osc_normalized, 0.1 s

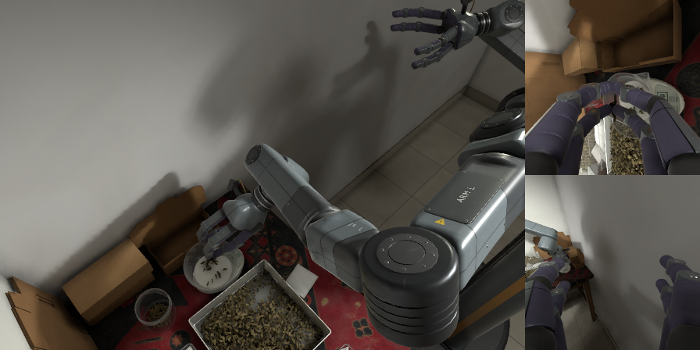R 462 -92 365, 58 80 -15, 81 -58 1, 151, tips 22 -87 176, 22 87 176, -22 87 176, -22 -87 176. L 447 633 118, 26 70 -67, -9 -67 -74, 0, tips 22 6 176, 22 -8 177, -22 -9 177, -22 10 177. Camera 40 822 965, 45 -40 -80, -67 -74 0

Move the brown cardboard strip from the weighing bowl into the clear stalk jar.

[0.000, 0.000, 0.000, 0.000, 0.000, 0.000, -1.00, 0.000, 0.000, 0.000, 0.000, 0.000, 0.000, 0.000, 0.000, 0.000, 0.000, 0.000, 0.000, 0.000, -0.005, -0.004, 0.099, 0.076, -0.032, 0.99, 0.000, 0.000, 0.000, 0.000, 0.000, 0.000, 0.000, 0.000, 0.000, 0.000, 0.000, 0.000]
